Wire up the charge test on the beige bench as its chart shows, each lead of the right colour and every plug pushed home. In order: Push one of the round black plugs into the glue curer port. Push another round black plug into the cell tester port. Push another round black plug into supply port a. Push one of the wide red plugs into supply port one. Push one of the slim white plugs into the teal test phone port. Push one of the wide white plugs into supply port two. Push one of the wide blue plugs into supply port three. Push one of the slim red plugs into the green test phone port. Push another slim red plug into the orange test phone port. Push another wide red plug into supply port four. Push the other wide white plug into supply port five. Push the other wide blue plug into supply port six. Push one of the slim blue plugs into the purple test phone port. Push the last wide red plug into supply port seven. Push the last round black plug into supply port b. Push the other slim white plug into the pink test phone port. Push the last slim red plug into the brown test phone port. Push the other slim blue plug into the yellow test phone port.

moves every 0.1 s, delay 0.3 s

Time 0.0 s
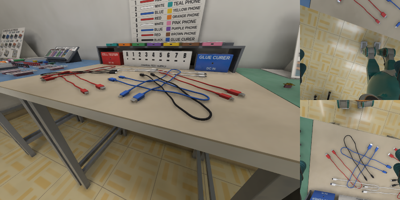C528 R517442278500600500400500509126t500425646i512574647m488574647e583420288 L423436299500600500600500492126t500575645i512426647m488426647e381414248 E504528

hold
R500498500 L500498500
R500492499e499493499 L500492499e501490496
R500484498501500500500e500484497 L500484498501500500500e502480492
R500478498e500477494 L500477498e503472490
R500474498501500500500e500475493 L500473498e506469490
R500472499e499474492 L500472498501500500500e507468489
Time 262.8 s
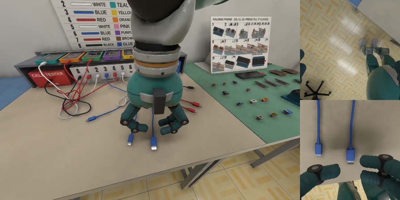C539 R502551284500600500600500508025t500479630i512521631m488521631e556478336 L399441213500600500570500571126t500575645i512426647m488426647e433402149 E454539

hold
R500499500
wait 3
R500508502
R500517504501501500500
R500524505
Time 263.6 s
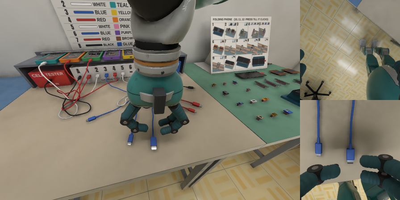C539 R502550284500600499600500508025t500479630i512521631m488521631e555478336 L399441213500600500570500571126t500575645i512426647m488426647e433402149 E454539

R500527504500501500500
R500524503500501500500
R500517501
R500508500
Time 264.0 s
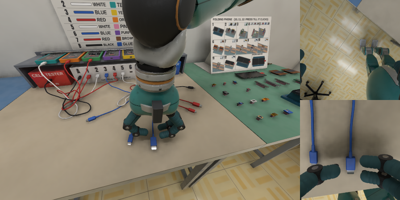C539 R502558286500600500600500507025t500479630i512521631m488521631e556482335 L399441213500600500570500571126t500575645i512426647m488426647e433402149 E454539

R500503500
hold
Rt500499500
hold
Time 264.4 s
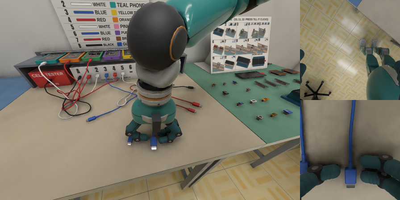C539 R502564286500600500600500506025t500479629i512520630m488521630e557486334 L399441213500600500570500571126t500575645i512426647m488426647e433402149 E454539

R500503500
R500504500m500500501
Ri500501501
Rt500500501
hold
Rt500500502
Rt500503501i500497501m500496501
R500502500t500504501i500496501
R500501500
Rt500502499i500498499m500498499
Rt500508496i500493497m500493497
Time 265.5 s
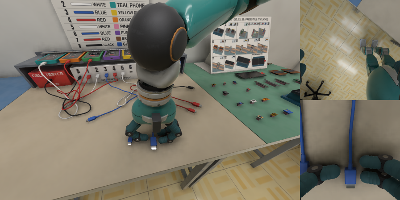C539 R502564287500600500600500506024t500479629i512520630m488521630e557486334 L399441213500600500570500571126t500575645i512426647m488426647e433402149 E454539

Rt500513493i500489495m500489495
Rt500510494i500491496m500491496
Rt500506498i500496499m500494498
Rt500509496i500494498m500491497
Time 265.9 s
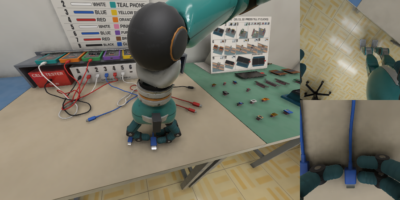C539 R502564286500600500600500506015t500484628i512516629m488516629e557486334 L399441213500600500570500571126t500575645i512426647m488426647e433402149 E454539

Rt500513493i500491496m500488495
Rt500514492i500490495m500486494
Rt500514491i500490495
R500499500t500515491i500489495m500485493
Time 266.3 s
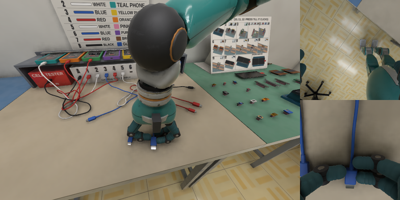C539 R502565286500600500600500506009t500487628i512511628m488515629e557486334 L399441213500600500570500571126t500575645i512426647m488426647e433402148 E454539

R500495500
R500489500
R500483500
R501480500
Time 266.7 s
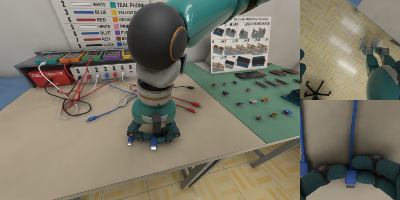C539 R502564286500600500600500506008t500487628i512510629m488515630e557486334 L399441213500600500570500571126t500575645i512426647m488426647e433402149 E454539

R500480500
R500483500
R500488500
R500492500
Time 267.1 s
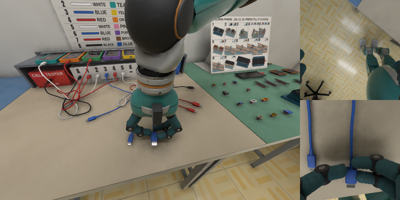C539 R502558286500600500600500506008t500488629i512510629m488515631e557482335 L399441213500600500570500571126t500575645i512426647m488426647e433402149 E454539

hold
hold
hold
R498500502500506500500
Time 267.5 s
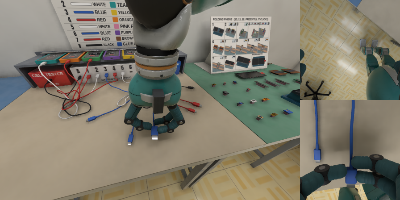C539 R502552286500600500600500506008t500488629i512510629m488515631e557478336 L399441213500600500570500571126t500575645i512426647m488426647e433402149 E454539

R496500504500513500500
R494499507500522500500
R491498510500530500500
R489498512500536500500
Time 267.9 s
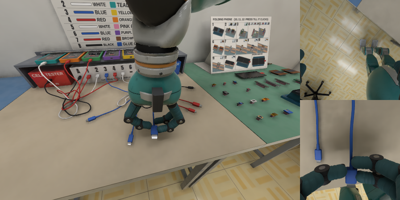C539 R502552287500600500600500502008t500488629i512510629m488515631e557478336 L399441213500600500570500571126t500575645i512426647m488426647e433402149 E454539

R488498513500540500500
R488498514500542500500
R488497514500543500500
R488497515500543500500
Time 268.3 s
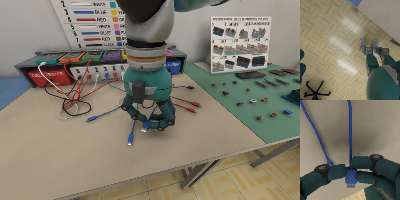C539 R498551291500600500592500461008t500488629i512510629m488515631e557479335 L399441213500600500570500571126t500575645i512426647m488426647e433402149 E454539

R489498518501542500500
R490498522501543500500
R490498524500543500500
R491498527500543500500
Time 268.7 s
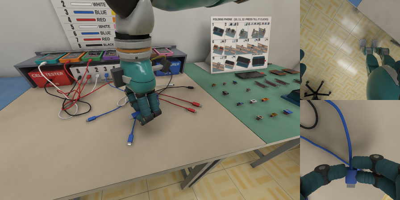C539 R493550297500600500550500414008t500488629i512510629m488515631e557481335 L399441213500600500570500571126t500575645i512426647m488426647e433402149 E454539

R492498530501542501500
R492498531501542501500
R492498530500542500500
R493498529500539500500e499497500
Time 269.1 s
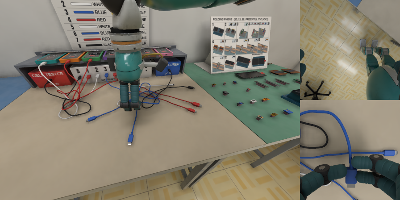C539 R489549308501600500488500401008t500488629i512510629m488515631e558481335 L399441213500600500570500571126t500575645i512426647m488426647e433402148 E454539

R494496527501535500500
R494492525501529500500
R495488525501524500500
R496479527501518500500
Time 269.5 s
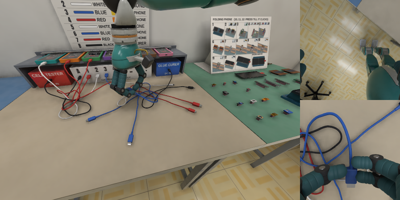C539 R486548321500600500432500426008t500488629i512510629m488515631e559481335 L399441213500600500570500571126t500575645i512426647m488426647e433402148 E454539

R496472530501514501500t500516490i500489494m500484492
R497474533501511501500
R497481533501508500500
R497494531501506499500
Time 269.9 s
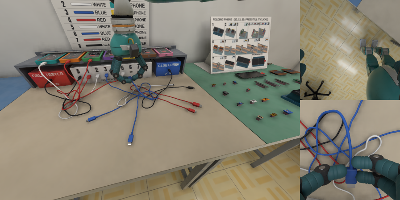C539 R484542332501600501410501457008t500488629i512510629m488515631e558478336 L399442213500600500570500571126t500575645i512426647m488426647e433402149 E454539

R496508529501505500500
R496523528501504500500
R496533528
R495535524
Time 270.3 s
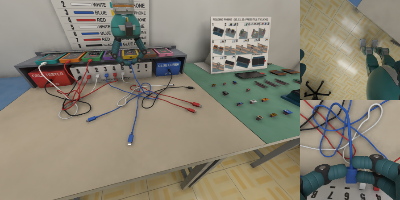C539 R482534347501600502405501469007t500488629i512510630m488515631e557474336 L399442213500600500570500571126t500575645i512426647m488426647e433402149 E454539

R496532519
R497524514
R498516509
R499507504
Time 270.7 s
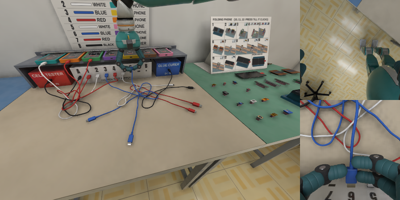C539 R481547358501600502404501473007t500488629i512510630m488515631e552480335 L399442213500600500570500571126t500575645i512426647m488426647e433402149 E454539

hold
R500500501
hold
hold
